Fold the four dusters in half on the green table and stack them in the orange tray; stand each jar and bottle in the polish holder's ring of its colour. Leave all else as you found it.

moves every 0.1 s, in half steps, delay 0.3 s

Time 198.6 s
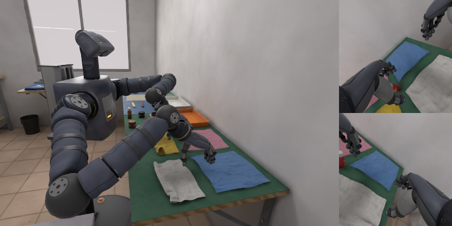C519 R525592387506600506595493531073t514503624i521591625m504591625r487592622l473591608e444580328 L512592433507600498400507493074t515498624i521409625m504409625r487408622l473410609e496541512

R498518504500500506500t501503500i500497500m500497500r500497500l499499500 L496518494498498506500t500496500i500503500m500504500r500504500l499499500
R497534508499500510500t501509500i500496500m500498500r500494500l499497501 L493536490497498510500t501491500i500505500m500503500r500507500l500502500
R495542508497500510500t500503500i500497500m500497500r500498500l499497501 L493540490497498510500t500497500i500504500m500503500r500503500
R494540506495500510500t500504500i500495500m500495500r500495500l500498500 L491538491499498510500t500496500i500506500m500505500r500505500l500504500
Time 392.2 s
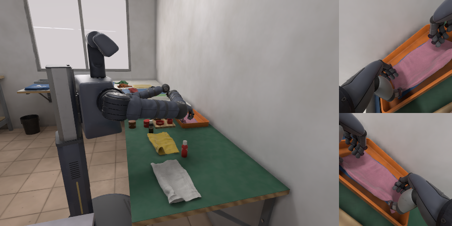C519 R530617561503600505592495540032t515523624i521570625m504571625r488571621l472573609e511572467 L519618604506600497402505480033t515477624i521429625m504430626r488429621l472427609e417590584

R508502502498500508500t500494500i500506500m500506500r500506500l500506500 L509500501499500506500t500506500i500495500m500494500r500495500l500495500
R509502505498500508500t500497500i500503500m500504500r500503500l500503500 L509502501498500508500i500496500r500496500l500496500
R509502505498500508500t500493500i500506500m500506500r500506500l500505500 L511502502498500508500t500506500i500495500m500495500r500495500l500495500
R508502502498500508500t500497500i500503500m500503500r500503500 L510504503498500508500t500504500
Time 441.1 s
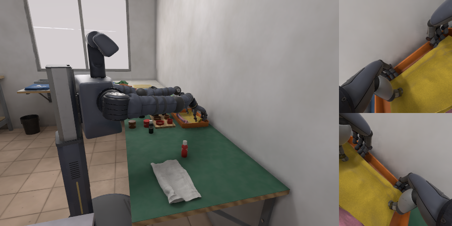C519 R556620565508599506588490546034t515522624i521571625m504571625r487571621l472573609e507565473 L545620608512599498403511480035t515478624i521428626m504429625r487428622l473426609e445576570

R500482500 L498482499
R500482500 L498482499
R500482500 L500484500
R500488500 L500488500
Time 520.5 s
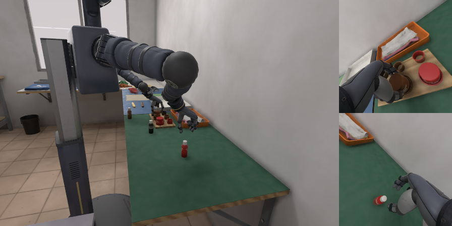C519 R521592451500600500590500543044t515518624i523576625m506577626r490540566l479539560e505511365 L476611573500600499410500457045t515485624i524425625m506425625r490458556l478458551e389526596

L500500500
L502502501
L502504501
L500506500
L500508500
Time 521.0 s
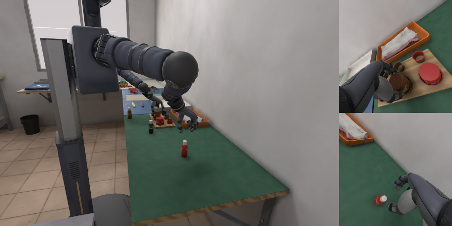C519 R521591451500600500590500543044t515518624i523576625m506577626r490540566l479539560e505511365 L476611573500600500410500457045t515485624i524425625m506426625r490457556l478458551e389526596

L500510500
L500512500
L500514500
L500516500
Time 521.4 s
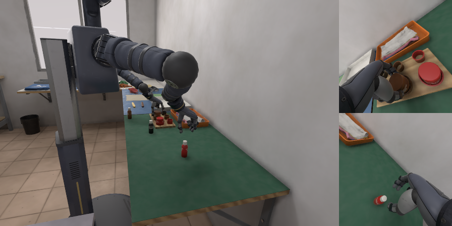C519 R521591451500600500590500543044t515518624i523576625m506577626r490540566l479539560e505511365 L476613574500600500410500457045t515485624i524425625m506426625r490457556l478458551e390527595

L500514500
L498510499
hold
hold
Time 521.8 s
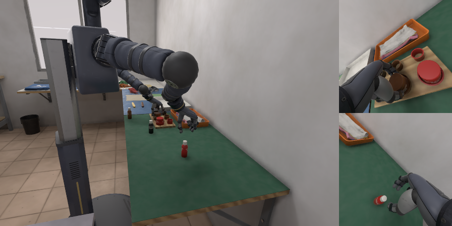C519 R521591451500600500590500543044t515518624i523576625m506577626r490540566l479539560e505511365 L476617574500600500410500457045t515485624i524425625m506426625r490457556l478458551e390529595

L500502500t501483497i499508499m500509498
Lt500494500i500503500m500503500
Lt500501500i500499500m500499500
L498500499t500502500i500498500m500498500
Lt500503500i500496500m500497500
Lt500504500i500496500m500496500
Lt500509500i500490500m500488500r500502504l500501504
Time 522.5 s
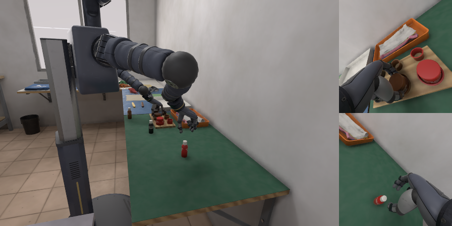C519 R521591451500600500590500543044t515518624i523576625m506577626r490540566l479539560e505511365 L476617574501600500410500457048t515487625i524424626m506425626r490457556l478458551e390529595

L500498500t500506500m500490500r500501503l500501503
L500484500r500502507l501502506
L499470502r500501504l501501503
L499468502l500500502
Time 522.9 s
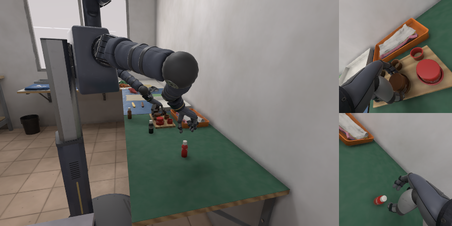C519 R521591451500600500590500543044t515518624i523576625m506577626r490540566l479539560e505511365 L476617573500600500410500457062t515493625i524416626m506416626r490458558l478459552e390529595

L500470500r500500502l500500502
L500474500r500500502
L500476500r500500502
L500480500r500500502l501500502
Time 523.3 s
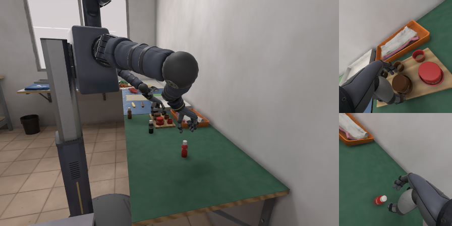C519 R521591451500600500590500543044t515518624i523576625m506577626r490540566l479539560e505511365 L476611574500600500410500457068t515495625i524413626m506412626r490460562l478460556e389526596

L500484500r500500502
L500490500
hold
L500500500
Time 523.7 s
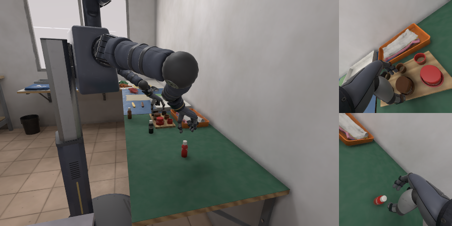C519 R521591451500600500590500543044t515518624i523576625m506577626r490540566l479539560e505511365 L476606574500600500410500457068t515495625i524413626m506412626r490460565l479461559e388524596

hold
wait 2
L497494489t500498500i500501500m500501500
L496488476t500493500i500503500m500504499r500500498l500500499e506494501
L495484469t500498500i500501500m500502500r500501500l500501500
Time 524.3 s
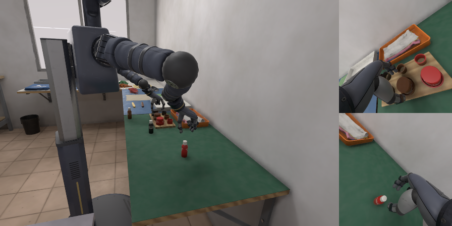C519 R521591451500600500590500543044t515518624i523576625m506577626r490540566l479539560e505511365 L476606574500600500410500457068t515495625i524413626m506412626r490460566l479460559e387524596

L495484465t500491500i500505500m500505500r500500498l500500499
L494482459t500501500i500501500m500500501r500500501l500500501
L493482456i500499500
L493484454t500502500i500499500m500499500
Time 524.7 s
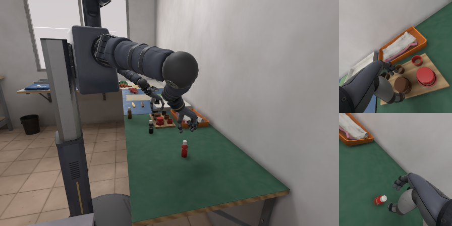C519 R521592451500600500590500543044t515518624i523576625m506577626r490540566l479539560e505511365 L475602567500600500410500457061t515490625i524415626m506415625r490460565l478461559e389523596

L490486450t500501500m500501500
L491490448t500494500i500504500m500504499l501500499
L492492447t500498500i500503500l501500500
L492492444t500497500i500502500e531514491
